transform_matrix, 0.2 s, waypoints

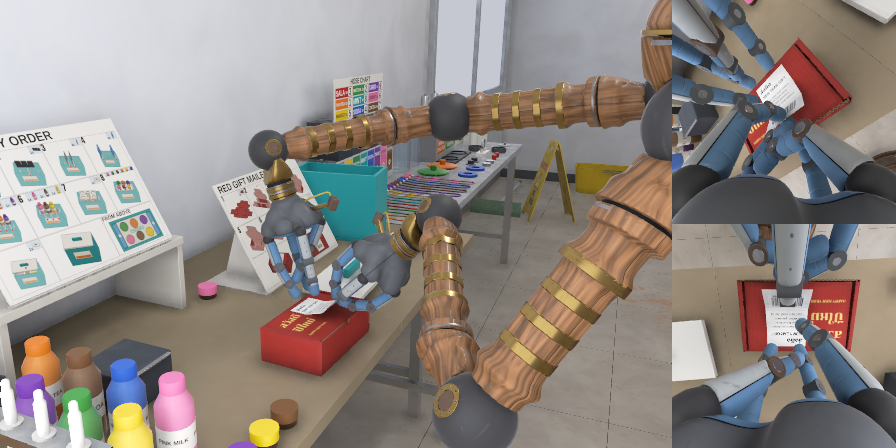R 728 22 892, -34 2 -94, 69 68 -24, 0, tips 0 29 159, 32 5 190, -1 37 190, -32 3 189. L 655 29 868, 71 -2 -71, -3 -100 0, 0, tips 0 -34 114, 9 0 174, 0 8 139, -6 0 172. Base. Camera 160 1099 1377, 41 -87 -29, -90 -43 0
right matrix: -0.636 0.693 -0.340 0.728 0.733 0.680 0.016 0.022 0.242 -0.239 -0.940 0.892; gripper: 0.000; thumb: 0.000 0.029 0.159; index: 0.032 0.005 0.190; middle: -0.001 0.037 0.190; ring: -0.032 0.003 0.189
left matrix: 0.708 -0.034 0.705 0.655 -0.026 -0.999 -0.022 0.029 0.706 -0.002 -0.709 0.868; gripper: 0.000; thumb: 0.000 -0.034 0.114; index: 0.009 0.000 0.174; middle: 0.000 0.008 0.139; ring: -0.006 0.000 0.172
base: 0.000 0.000 0.000

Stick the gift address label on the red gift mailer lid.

right matrix: -0.637 0.694 -0.335 0.727 0.734 0.679 0.011 0.024 0.235 -0.239 -0.942 0.892; thumb: 0.000 0.031 0.158; middle: -0.001 0.035 0.190; ring: -0.032 0.003 0.190
left matrix: 0.703 -0.034 0.710 0.654 -0.025 -0.999 -0.024 0.029 0.711 -0.001 -0.704 0.868; thumb: 0.000 -0.034 0.120; index: -0.001 0.000 0.168; middle: 0.000 0.014 0.129; ring: 0.002 0.001 0.166
